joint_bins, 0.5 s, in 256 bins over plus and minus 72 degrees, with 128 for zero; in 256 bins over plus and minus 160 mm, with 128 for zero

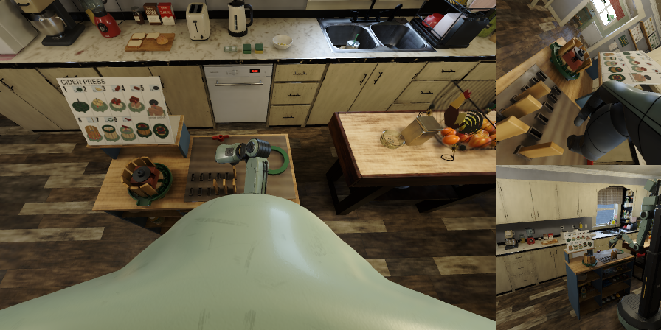R joints 4 4 111 41 -93 -85, 543 112 990, 34 5 -94, 7 99 8, 9, tips 20 36 148, 21 77 150, 8 52 89, -14 49 79. Torso joints 780. Base. Camera 97 2 1743, 50 1 -87, 3 -100 0

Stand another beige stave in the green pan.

135 129 123 133 123 117 19 128 128 128 128 128 128 128 128 128 128 128 128 128 128 128 128
